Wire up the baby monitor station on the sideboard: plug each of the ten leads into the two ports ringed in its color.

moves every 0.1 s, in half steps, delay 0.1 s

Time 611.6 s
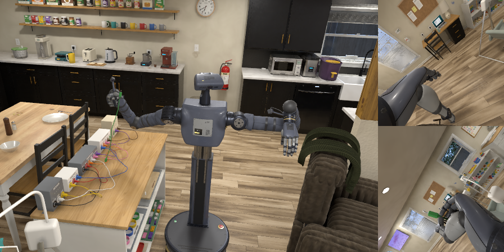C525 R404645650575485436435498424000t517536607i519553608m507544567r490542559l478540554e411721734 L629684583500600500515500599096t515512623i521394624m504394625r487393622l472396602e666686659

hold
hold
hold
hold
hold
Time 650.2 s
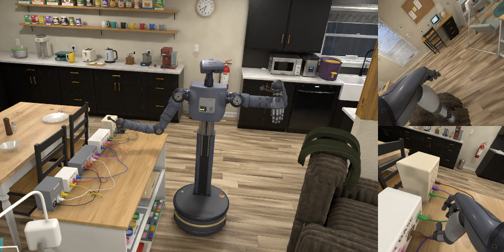C525 R359782809461591510524500597024t516520608i516575610m507543574r490541565l479539560e450759788 L644684686500600500515500599096t515512623i521394624m504394625r487393622l472396602e682686762

R576450495t500474510i500518507e552518449
R582452496t501482503i500511499e557512426
R584452497t500491499i500505499e556504422
R584452500t499497499e552498427
R582452501t499498500e549496436
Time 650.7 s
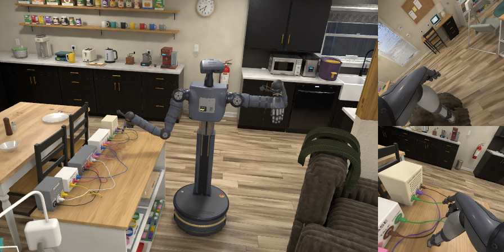C525 R379768808461591509524500597069t516490623i515604624m507543574r490540566l479539560e464763775 L644684686500600500515500599096t515512623i521394624m504394625r487393622l472396602e682686762

R577456500e545490437
R562466500e535490451
R542476499e522488461
R521486498e512488471
Re503490476
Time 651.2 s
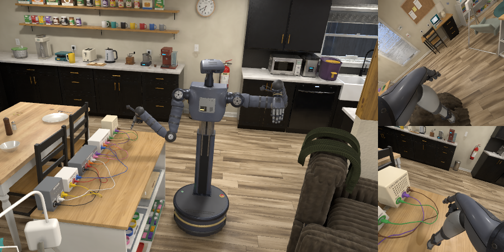C525 R398758808461591510524500597072t515488623i515606624m507543574r490540566l479539560e474761761 L644685686500600500515500599096t515512623i521394624m504394625r487393622l472396602e682686762

R500500500
hold
R501500502
hold
hold
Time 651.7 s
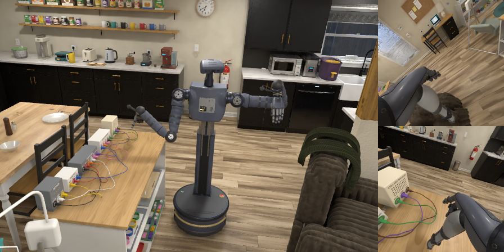C525 R398757808461591510524500597072t515488623i515606624m507543574r490540566l479539560e475759758 L644684686500600500515500599096t515512623i521394624m504394625r487393622l472396602e682686762

hold
hold
hold
hold
hold
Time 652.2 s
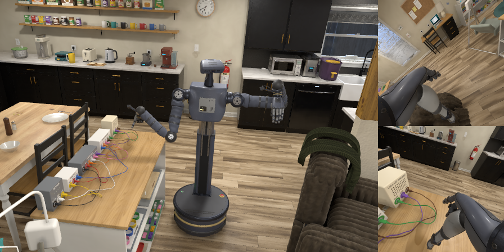C525 R398757808461591510524500597072t515488623i515606624m507543574r490540566l479539560e475760758 L644684686500600500515500599096t515512623i521394624m504394625r487393622l472396602e682686762

done
